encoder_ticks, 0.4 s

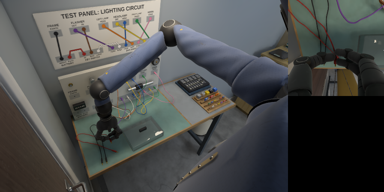R joints 91 14 -114 105 -66 -5 -78, 640 57 82, -1 1 -100, -21 -98 -1, 0, tips 0 -13 158, 15 5 160, -15 12 160. Torso joints 877. Base. Camera 110 247 912, 57 -47 -68, -62 -79 3
3079,2206,750,3243,1297,1991,1163,0,0,-13,158,15,5,160,-15,12,160,877,0,0,2048

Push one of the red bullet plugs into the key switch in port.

3070,2205,811,3218,1238,2003,1559,0,0,-6,155,15,-1,157,-15,6,158,879,0,0,2048
